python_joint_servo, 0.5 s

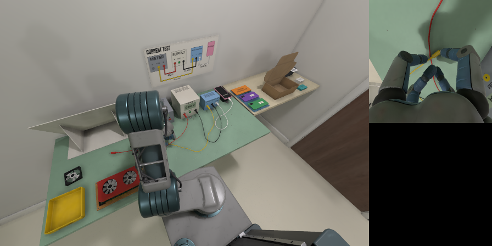R joints -71 88 22 118 7 41 20, 421 27 53, -7 -8 -99, 75 -67 0, 26, tips 0 -22 157, 45 0 158, 0 22 157, 6 0 134. Torso joints 591. Base. Head -28 51. Camera 7 128 737, 55 -29 -78, -46 -89 0
arm.servo_j([-1.234, 1.535, 0.389, 2.068, 0.123, 0.721, 0.350])
arm.gripper.move(0.026)
arm.move_thumb(0.000, -0.022, 0.157)
arm.move_index(0.045, 0.000, 0.158)
arm.move_middle(0.000, 0.022, 0.157)
arm.move_ring(0.006, 0.000, 0.134)
torso.move(0.591)
base.move(0.000, 0.000, 0.000)
head.move(-0.482, 0.897)

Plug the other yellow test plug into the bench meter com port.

arm.servo_j([-1.221, 1.531, 0.453, 2.072, 0.104, 0.658, 0.418])
arm.move_middle(0.000, 0.023, 0.157)
arm.move_ring(0.022, 0.000, 0.110)
head.move(-0.480, 0.897)
